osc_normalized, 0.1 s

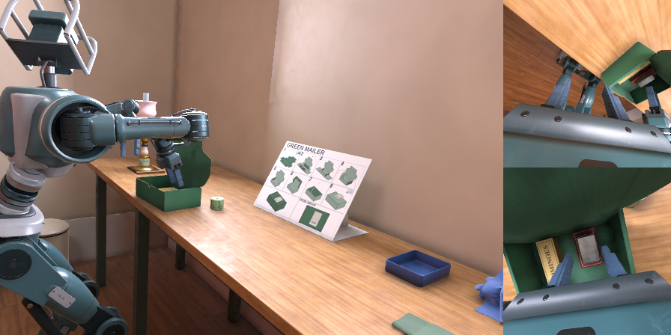R 465 -8 869, 37 0 -93, -2 -100 -1, 54. L 400 285 933, -15 -34 -93, 47 -85 23, 60. Base. Camera -255 -1270 1226, 64 74 -19, 76 -64 8

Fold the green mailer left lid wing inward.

[-0.037, -0.002, 0.022, 0.028, 0.036, -0.144, 0.02, 0.053, -0.006, 0.005, -0.089, 0.064, 0.149, -0.09, 0.000, 0.000, 0.000]
